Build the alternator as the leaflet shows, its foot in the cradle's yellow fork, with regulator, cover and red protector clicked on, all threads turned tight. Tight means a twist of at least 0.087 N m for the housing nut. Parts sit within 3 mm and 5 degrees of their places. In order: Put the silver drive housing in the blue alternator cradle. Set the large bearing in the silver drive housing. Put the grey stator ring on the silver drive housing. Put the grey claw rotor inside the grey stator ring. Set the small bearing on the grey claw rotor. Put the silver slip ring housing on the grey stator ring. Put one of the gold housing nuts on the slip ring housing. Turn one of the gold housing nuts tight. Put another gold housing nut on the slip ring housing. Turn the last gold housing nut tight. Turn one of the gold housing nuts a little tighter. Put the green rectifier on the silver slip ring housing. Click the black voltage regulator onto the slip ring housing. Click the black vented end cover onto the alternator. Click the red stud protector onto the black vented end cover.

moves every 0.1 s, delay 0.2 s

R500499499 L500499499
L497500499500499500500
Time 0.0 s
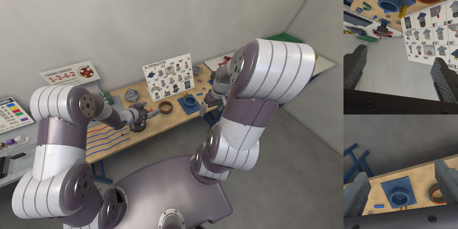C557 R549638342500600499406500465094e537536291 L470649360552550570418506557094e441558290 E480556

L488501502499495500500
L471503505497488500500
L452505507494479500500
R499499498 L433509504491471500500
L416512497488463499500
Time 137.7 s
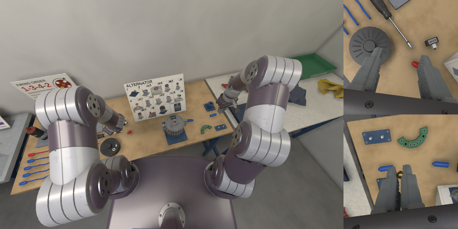C559 R572664354501600500409501460009e560556309 L411669330452583528551500586052e446558286 E500558

R463499495500465500500
R463499494500465500500
R463500494500464501500
R464500495500464501500
R465499495500465501500
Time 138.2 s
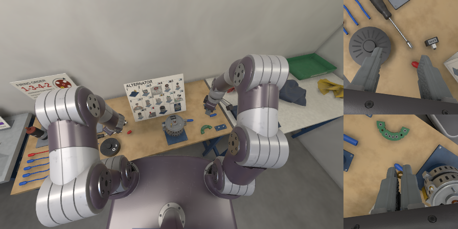C559 R551664352500600500458500409009e548553307 L411669330452583528551500586052e446558286 E500558

R465499494500465501500
R464499494500465501500
R464499495501465501500
R464499495501464501500
R465500494500464500500
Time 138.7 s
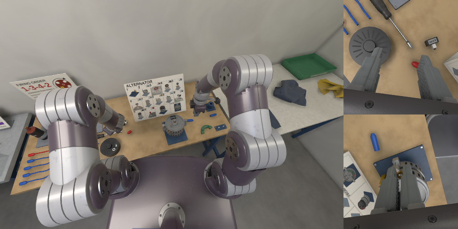C559 R532664349500600500522500403009e539553306 L411669330452583528551500586052e446558286 E500558

R465500494500465500500
R464499495500465501500
R464499495500465501500
R464499495500465501500
R464500494500464501500
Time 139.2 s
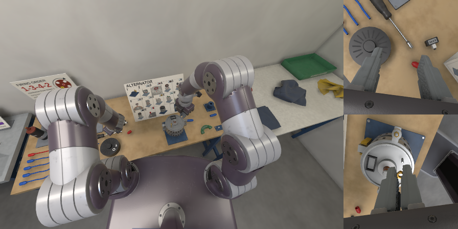C559 R513664347501600500577500437009e529554305 L411669330452583528551500586052e446558286 E500558

R464500494500464501500
R464502495500465501500
R465507495500465501500
R470521496500466501500
R476534497501469501500
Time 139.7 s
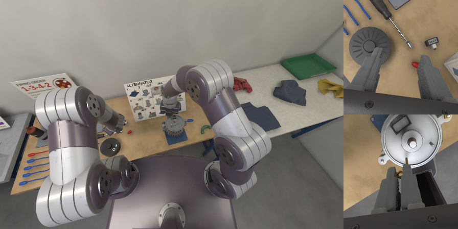C559 R496665345500600500600500491009e521556304 L411669330452583528551500586052e446558286 E500558

R485538497501477501500
R492533498501486501500
R497519499500493501500
R500506499
hold
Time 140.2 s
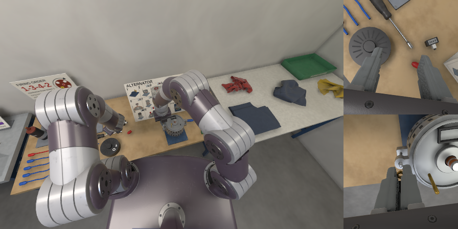C559 R486682344500600500594500534009e511569310 L411669330452583528551500586052e446558286 E500558

R501499499
hold
R501504500
R501508500
R501509500
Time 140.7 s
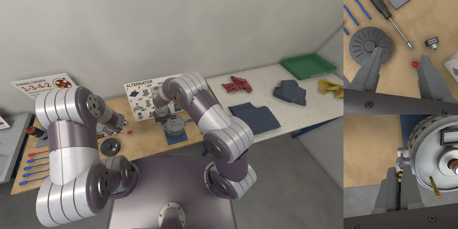C559 R486682344500600500594500534009e511569310 L411669330452583528551500586052e446558286 E500558

R501508499
R501507499
R501506499
R500504498
hold
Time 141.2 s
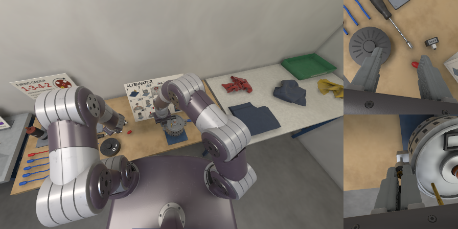C559 R486687344500600500594500534009e509572312 L411669330452583528551500586052e446558286 E500558

hold
R500501499500525500500
R500501499500549500500
R500501499500558500500
R500501499500559500500
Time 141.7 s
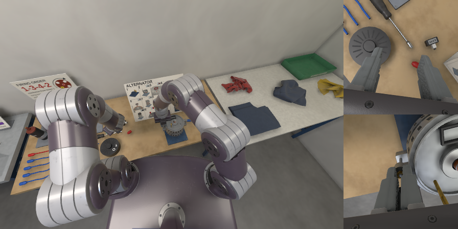C559 R486687344500600500600500500009e509572312 L411669330452583528551500586052e446558286 E500558

R500501498500560501500
R500501498500559501500
R500501498499559501500
R500501498499559501500
R500501498499560500500
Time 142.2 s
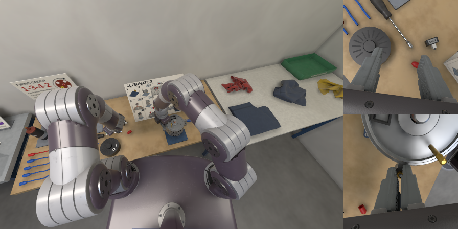C559 R486687344500600501556500417009e509572312 L411669330452583528551500586052e446558286 E500558

R501501498499560500500
R500501498499559501500
R500501498500559501500
R500501498500560500500
R500501498499560500500
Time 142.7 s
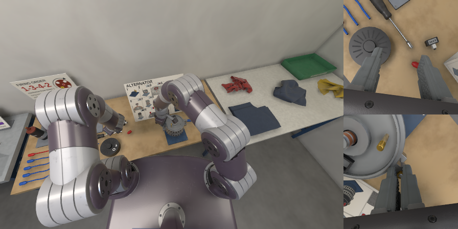C559 R486687344500600501443500418009e509572312 L411669330452583528551500586052e446558286 E500558

R500501498499559501500
R500501498499559501500
R500501498500559501500
R500501498500560501500
R500501498499560501500
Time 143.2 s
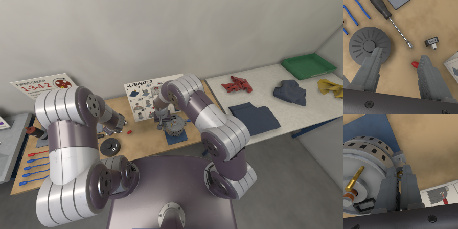C559 R486687344500600500401500513009e509572312 L411669330452583528551500586052e446558286 E500558

R500501498499559501500
R500501498500559501500
R499501498500560500500
R499501498499560500500
R499501498500559501500
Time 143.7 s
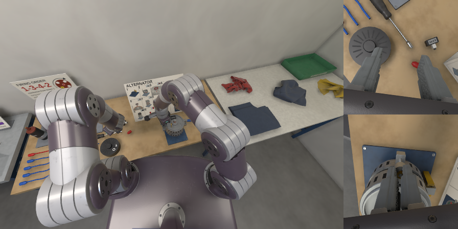C559 R486687344500600500466500594009e509573312 L411669330452583528551500586052e446558286 E500558

R499501498500559501500
R499501498500556501500
R499501498500536501500
hold
hold
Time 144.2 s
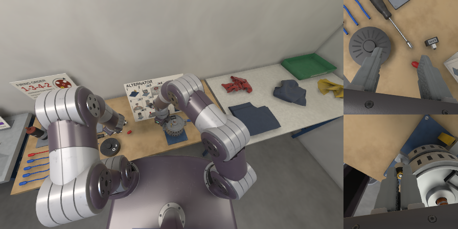C559 R486687344500600501556500583009e509572312 L411669330452583528551500586052e446558286 E500558

hold
R500501498499500500510
R499501498499500500507
R500501499
hold
R502497499501487501500
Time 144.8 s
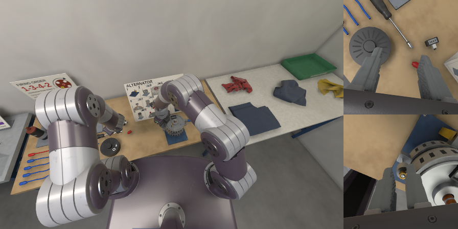C559 R486688344501600500558500582016e509573312 L411669330452583528551500586052e447558286 E500558

R501493499501464501500
R501492499500448500500
R501496499500442500500
R501499499500441500500
R501499499501441500500
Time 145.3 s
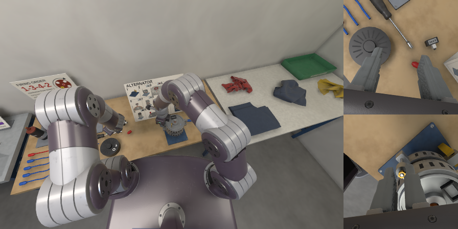C559 R486686344500600500506500600016e510571311 L411669330452583528551500586052e446558286 E500558

R501499499501441500500
R501499499500441500500
R501499499500442500500
R501499499500442500500
R501500499501441500500
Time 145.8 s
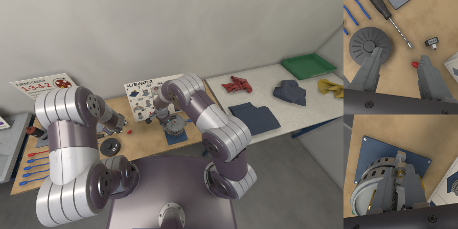C559 R486686344500600500414500551016e510571311 L411669330452583528551500586052e446558286 E500558

R501500499501441500500
R501499498500441500500
R501499499500441500500
R501499499501441500500
R501499499501442500500
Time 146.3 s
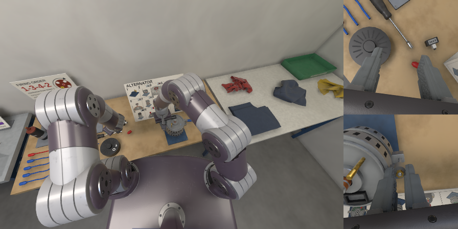C559 R486686344500600500415499447016e510571311 L411669330452583528551500586052e446558286 E500558

R500499499501442500500
R501499499501441500500
R501499499501441499500
R501499499501441499500
R500499498500442500500
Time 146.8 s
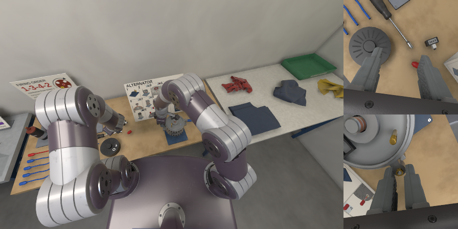C559 R486686344500600500508500400016e510571311 L411669330452583528551500586052e446558286 E500558

R501499497500442500500
R501499497500441500500
R500500497501441500500
R500501497501454500500
R501504498500478500500
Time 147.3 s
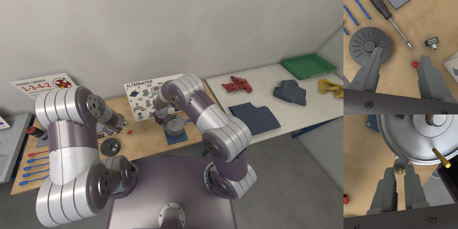C559 R486686343500600500592500461016e509571311 L411669330452583528551500586052e446558286 E500558

R501504499
R501502500500500501500
R501500500500500501496
R502499502500500500500
hold
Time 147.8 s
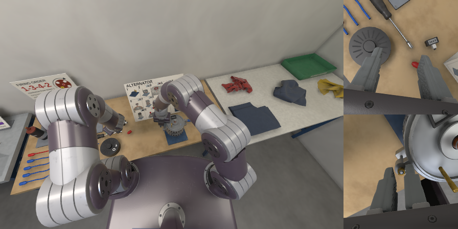C559 R486688343500600500600500490016e509572311 L411669330452583528551500586052e446558286 E500558

R501499501
R501499500501500500488
hold
R500499499
hold
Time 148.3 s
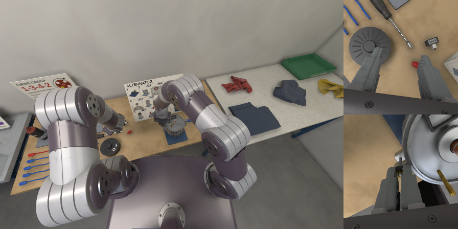C559 R486687344500600500600500490009e509573312 L411669330452583528551500586052e446558286 E500558

R500499499500513500500
R500499499500536500500
R500499499500553500500
R500499499500558501500
R501499499500558501500
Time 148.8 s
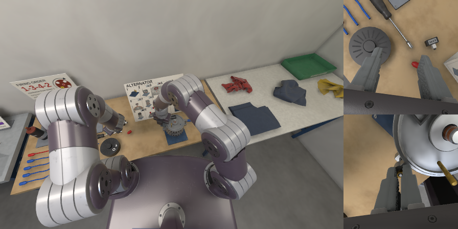C559 R486688344500600500585500447009e509573312 L411669330452583528551500586052e446558286 E500558

R501499499499559501500
R501499498499559500500
R501499498499559500500
R501499498499558500500
R501499497499558500500
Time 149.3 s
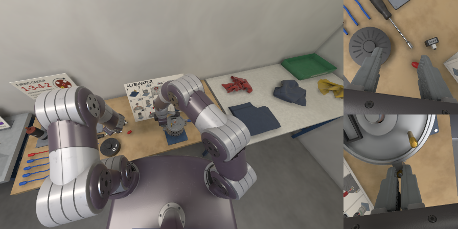C559 R486688344500600500504500400009e509573311 L411669330452583528551500586052e446558286 E500558

R501499497500559500500
R501499497500559500500
R501499496499559501500
R501499496499559501500
R501499497499558501500
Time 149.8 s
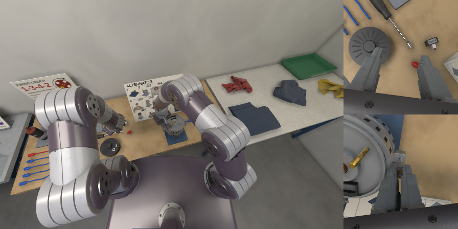C559 R486688344500600501413501450009e509573311 L411669330452583528551500586052e446558286 E500558

R500499497499558501500
R500499497499559501500
R499499497499559500500
R499499497499559500500
R499499497500559501500
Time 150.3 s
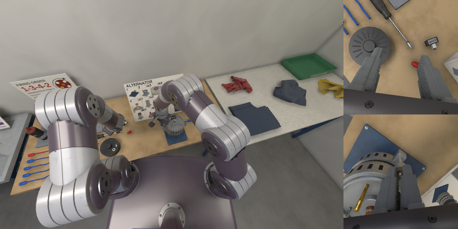C559 R486688344501600500422500563009e509573311 L411669330452583528551500586052e446558286 E500558

R499499497500558501500
R498499498500558501500
R498499498500559501500
R498499498500559501500
R498499499500546501500
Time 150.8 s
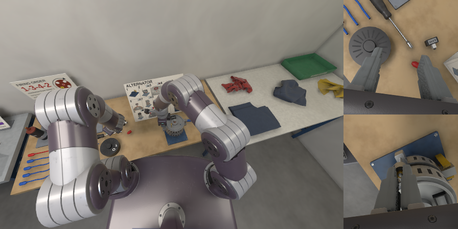C559 R486688344501600500520500598009e509573312 L411669330452583528551500586052e446558286 E500558

R498499499500522501500
hold
R498499499500500501500
hold
R498499499500500501510
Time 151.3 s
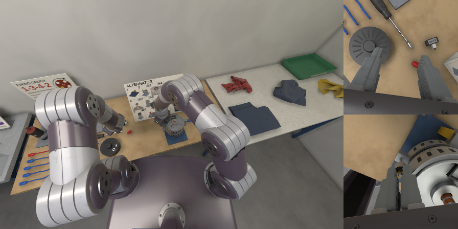C559 R486688344500600500558500581009e509573312 L411669330452583528551500586052e446558286 E500558

R498499499500500501507
hold
R501500500500499500500
R501498499500486500500
R501494499501463500500
R501494499501447500500
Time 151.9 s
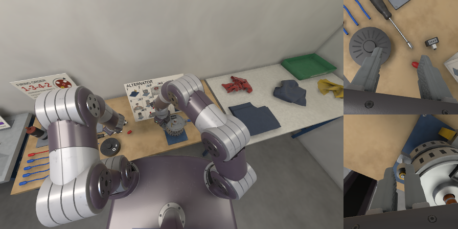C559 R486688344500600500557500582016e509573312 L411669330452583528551500586052e446558286 E500558

R501497498500442500500
R501498499500441500500
R501499500500441500500
R501499499500441500500
R501499499500441500500
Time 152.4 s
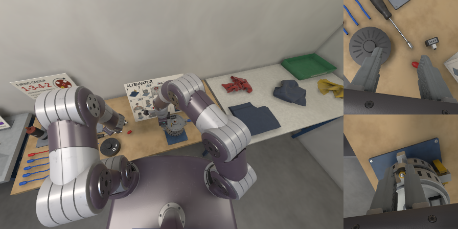C559 R486686344500600500463500593016e510572311 L411669330452583528551500586052e446558286 E500558

R501499499500442500500
R501499499501442500500
R501499499501441500500
R501499499500441500500
R501499499500441500500
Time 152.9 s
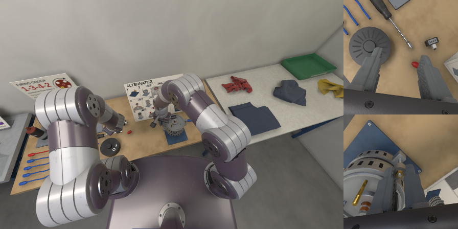C559 R486686344500600500402500521016e510572311 L411669330452583528551500586052e446558286 E500558

R501499499500441500500
R501500499501441500500
R501500499501442500500
R501499498501442500500
R501498499501441500500
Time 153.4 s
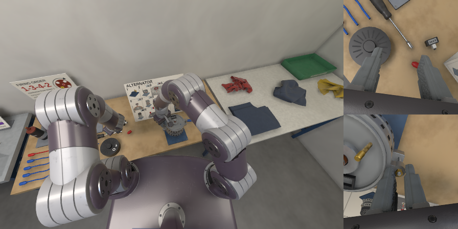C559 R486686344500600500445500416016e510572311 L411669330452583528551500586052e446558286 E500558

R501499499500441500500
R501499499500441499500
R501499499501441500500
R500499497501441500500
R500499496501442500500
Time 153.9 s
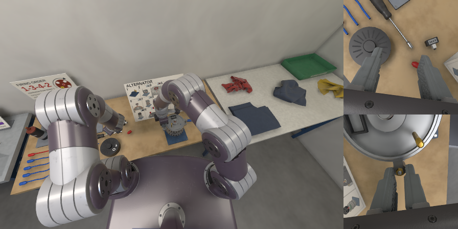C559 R486686344500600500549500413016e510572311 L411669330452583528551500586052e446558286 E500558

R500499497500442500500
R501501498500454500500
R501504498500477500500
R501504499
R501502499
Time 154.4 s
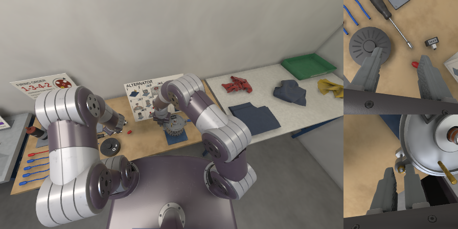C559 R486686343500600500599500485016e509572311 L411669330452583528551500586052e446558286 E500558

R501500500501501501496
R502499502
R501499502500500500500
hold
R500500500500500500488
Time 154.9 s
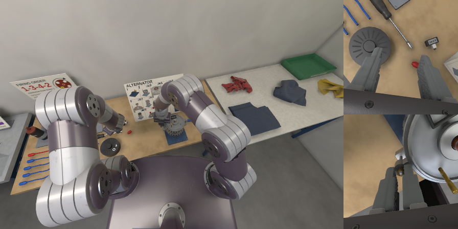C559 R486688344500600500600500490012e509573312 L411669330452583528551500586052e446558286 E500558

hold
R500499500
hold
R500499500500513500500
R500499500500536500500
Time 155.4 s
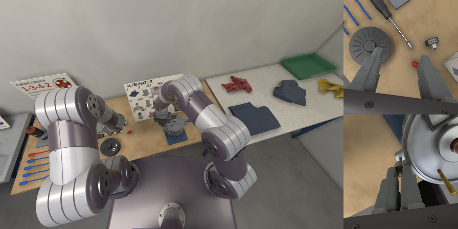C559 R486688344500600500600500490009e509573312 L411669330452583528551500586052e446558286 E500558

R500499500500553500500
R500499500500558501500
R501499499500559500500
R501499499500559500500
R502499499500558500500
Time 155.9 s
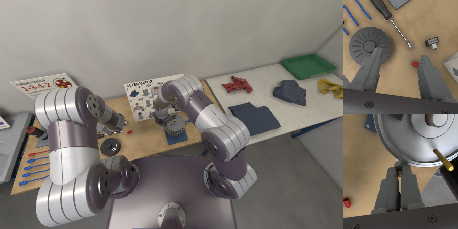C559 R486688344500600500564500423009e509573312 L411669330452583528551500586052e446558286 E500558

R502499498500558500500
R502499498500559500500
R502499497499559500500
R502499496499559500500
R502499496499559501500
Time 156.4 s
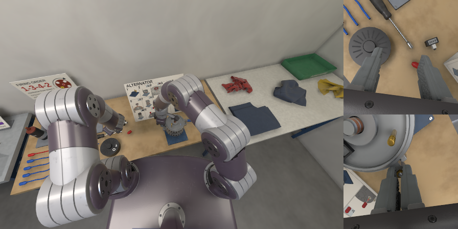C559 R486688344500600501461501408009e509573311 L411669330452583528551500586052e446558286 E500558

R501499496499558501500
R501499496499559500500
R501499496498559500500
R500499496499558501500
R500499496499559501500
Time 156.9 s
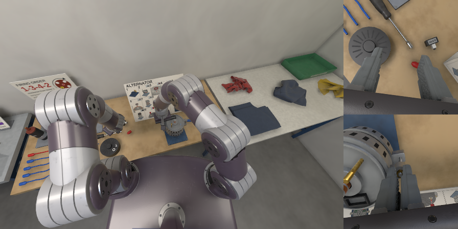C559 R486688344500600501400500492009e509573311 L411669330452583528551500586052e446558285 E500558

R499499496499559501500
R498499496499559501500
R498499496499558501500
R498499497499558501500
R497499497499559501500
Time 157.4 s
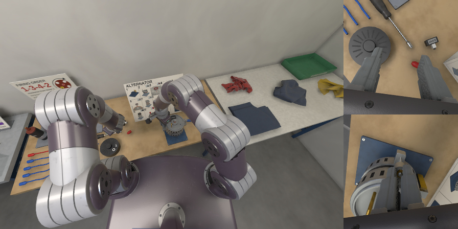C559 R486688344501600501447500585009e509573311 L411669330452583528551500586052e446558286 E500558

R497499498500559501500
R497499498500559501500
R497499499500546501500
R497499499500522501500
R497499499500506501500
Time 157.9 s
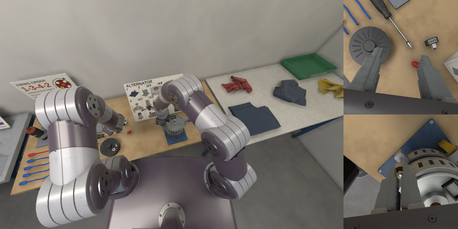C559 R486688344501600500541500591009e509573312 L411669330452583528551500586052e446558286 E500558

hold
hold
R497499500500499501510
R497499500501499501507
hold
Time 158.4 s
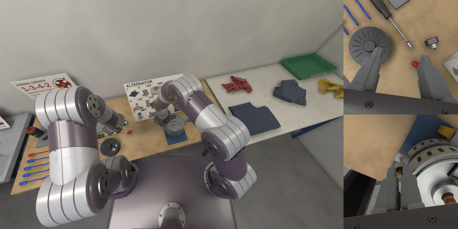C559 R486688344501600500559500581011e508573312 L411669330452583528551500586052e446558286 E500558

hold
R502498498500487501500
R501495498500464500500
R501494499500447500500
R500496499500441500500
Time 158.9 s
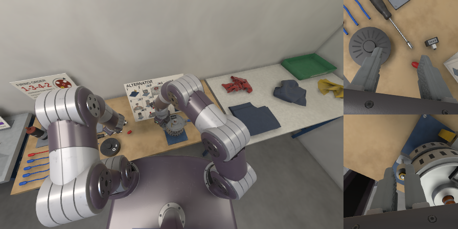C559 R486688344500600500546500589016e509572311 L411669330452583528551500586052e446558286 E500558

R501498499500441500500
R501499499501441500500
R501499499501442500500
R501499499500441500500
R501499499500441500500
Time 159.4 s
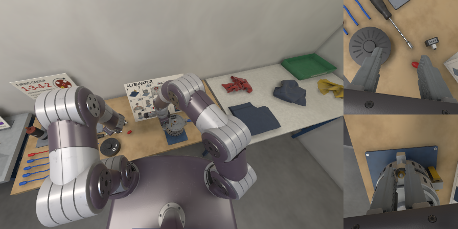C559 R486686344500600500453500588016e510572311 L411669330452583528551500586052e446558286 E500558

R501499499500441500500
R501499499501441500500
R501499499501442500500
R501499499500442500500
R501499499500441500500
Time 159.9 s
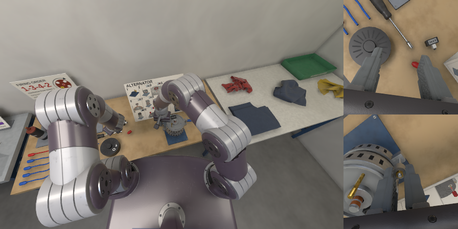C559 R486686344500600500401500488016e510572311 L411669330452583528551500586052e446558286 E500558

R501499499501441500500
R501499499501441500500
R501499499501441499500
R501500499501441499500
R500500499500442500500
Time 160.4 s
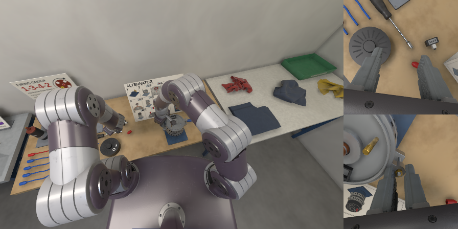C559 R486686344500600500465500406016e510572311 L411669330452583528551500586052e446558286 E500558

R501499499500442500500
R501499498501441500500
R501499497501441500500
R500499497500442500500
R500499497500442500500
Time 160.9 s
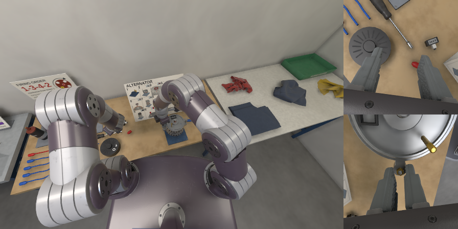C559 R486686344500600500567500426016e510572311 L411669330452583528551500586052e446558286 E500558

R501501497500454500500
R501504498501477500500
R501504499
hold
R501500500500501500496
